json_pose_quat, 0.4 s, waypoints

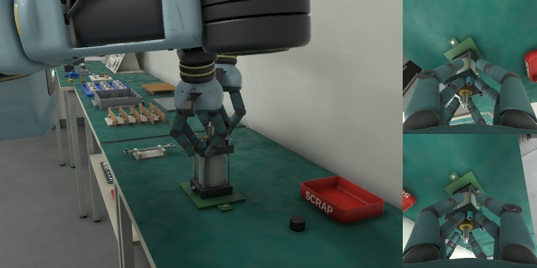R 372 -70 127, 12 18 -98, -85 53 -1, 17, tips 19 -16 131, 19 16 131, -19 16 132, -19 -17 131. L 445 14 128, -12 -18 -98, 85 -53 0, 17, tips 18 17 131, 19 -17 131, -19 -17 132, -19 16 131. Base. Camera 120 -714 359, 35 89 -29, 93 -36 -1
{"right": {"position": [0.372, -0.070, 0.127], "rotation": [0.098, -0.481, 0.870, 0.051], "gripper": 0.017, "thumb": [0.019, -0.016, 0.131], "index": [0.019, 0.016, 0.131], "middle": [-0.019, 0.016, 0.132], "ring": [-0.019, -0.017, 0.131]}, "left": {"position": [0.445, 0.014, 0.128], "rotation": [0.051, 0.870, 0.480, -0.097], "gripper": 0.017, "thumb": [0.018, 0.017, 0.131], "index": [0.019, -0.017, 0.131], "middle": [-0.019, -0.017, 0.132], "ring": [-0.019, 0.016, 0.131]}, "base": [0.000, 0.000, 0.000]}

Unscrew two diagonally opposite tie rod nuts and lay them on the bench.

{"right": {"position": [0.363, -0.052, 0.128], "rotation": [0.111, 0.035, 0.993, -0.004], "gripper": 0.007, "thumb": [0.019, -0.011, 0.131], "index": [0.019, 0.011, 0.131], "middle": [-0.019, 0.010, 0.132], "ring": [-0.019, -0.011, 0.131]}, "left": {"position": [0.453, -0.003, 0.127], "rotation": [-0.005, 0.993, -0.036, -0.112], "gripper": 0.009, "thumb": [0.018, 0.011, 0.131], "index": [0.019, -0.013, 0.131], "middle": [-0.019, -0.011, 0.131], "ring": [-0.019, 0.011, 0.131]}}
